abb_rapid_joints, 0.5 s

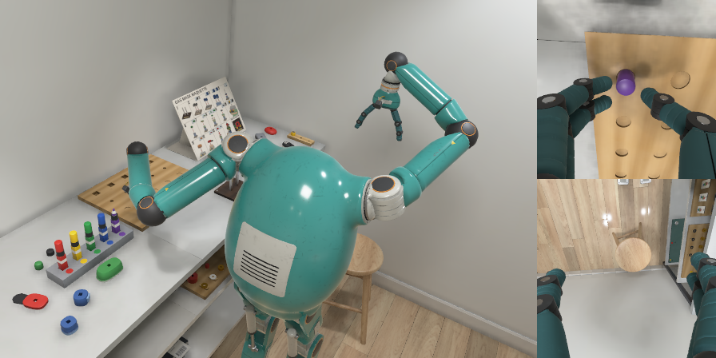R joints 115 51 -51 99 119 -115 -6, 361 -89 1233, 0 0 -100, 0 100 0, 126, tips 0 -75 146, 12 74 147, -12 74 147. L joints -50 24 67 115 -113 100 43, -89 601 846, 0 -1 -100, -3 100 -1, 30, tips 0 24 146, 12 -23 146, -12 -23 147. Torso joints 475. Base. Camera -1047 -433 1896, 74 39 -55, 52 -85 9
T_ROB_R: MoveAbsJ [115.4,51.3,-51.5,99.0,118.8,-115.4,-5.7], vmax, fine, tool0;
T_ROB_R: g_MoveTo 126.1;
T_ROB_R: Set_thumb [0.0,-74.9,145.6];
T_ROB_R: Set_index [11.5,73.6,146.7];
T_ROB_R: Set_middle [-11.5,73.6,146.7];
T_ROB_L: MoveAbsJ [-50.0,23.7,67.2,114.7,-113.4,100.1,43.5], vmax, fine, tool0;
T_ROB_L: g_MoveTo 29.6;
T_ROB_L: Set_thumb [0.0,23.8,145.6];
T_ROB_L: Set_index [11.5,-22.6,146.3];
T_ROB_L: Set_middle [-11.5,-23.2,146.9];
Set_torso [474.6];
Set_base [0.0,0.0,0.0];

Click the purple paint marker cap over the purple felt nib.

T_ROB_L: MoveAbsJ [-49.5,23.1,65.9,113.7,-114.7,98.6,42.4], vmax, fine, tool0;
T_ROB_L: g_MoveTo 30.1;
T_ROB_L: Set_thumb [0.0,23.9,145.5];
T_ROB_L: Set_index [11.5,-22.8,147.0];
T_ROB_L: Set_middle [-11.5,-23.3,146.8];
Set_base [0.1,0.0,0.0];
